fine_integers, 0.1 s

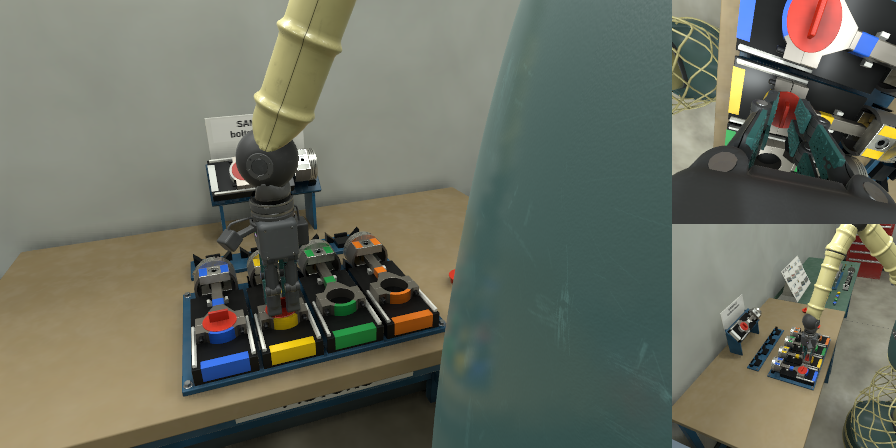R 610 -12 80, 1 0 -100, 96 -27 1, 24. Base. Camera 61 227 473, 77 -49 -41, -55 -83 -4
60982,-1244,8005,24981,18977,112,2402,0,0,0

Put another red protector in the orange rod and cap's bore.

61003,-2013,9882,24980,18975,111,2400,10,5,0
